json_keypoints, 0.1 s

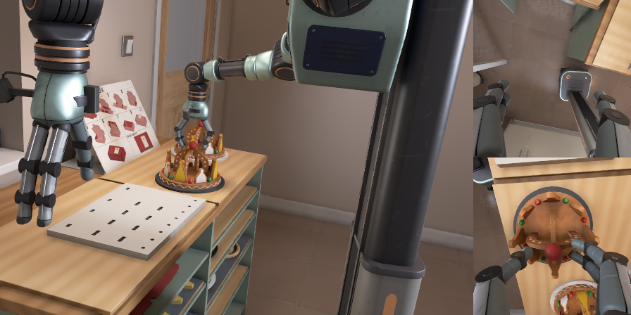R 385 -635 145, 0 0 -100, 98 -21 0, 59, tips 0 -39 146, 12 38 147, -12 38 147. L 387 344 343, 0 0 -100, 0 -100 0, 126, tips 0 75 145, 12 -74 147, -12 -74 147. Base. Camera 144 881 573, 6 -96 -29, -99 -9 10
{"right": {"points": [385.2, -634.8, 265.0, 346.2, -626.5, 145.1, 423.7, -643.1, 144.9], "thumb": [0.0, -38.7, 145.6], "index": [11.5, 37.7, 146.7], "middle": [-11.5, 37.6, 146.6]}, "left": {"points": [387.3, 343.6, 463.5, 387.1, 270.5, 343.5, 387.1, 416.6, 343.4], "thumb": [0.0, 75.1, 145.4], "index": [11.5, -74.1, 146.5], "middle": [-11.5, -74.1, 146.5]}, "base": [0.0, 0.0, 0.000]}

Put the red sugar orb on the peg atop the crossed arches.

{"right": {"points": [386.1, -624.6, 274.7, 346.8, -616.4, 154.8, 424.8, -633.0, 154.6], "thumb": [0.0, -39.0, 145.6], "index": [11.5, 38.1, 146.7]}, "left": {"points": [387.2, 343.8, 463.5, 387.0, 270.6, 343.6, 387.0, 416.7, 343.3]}, "base": [0.0, -0.1, 0.000]}
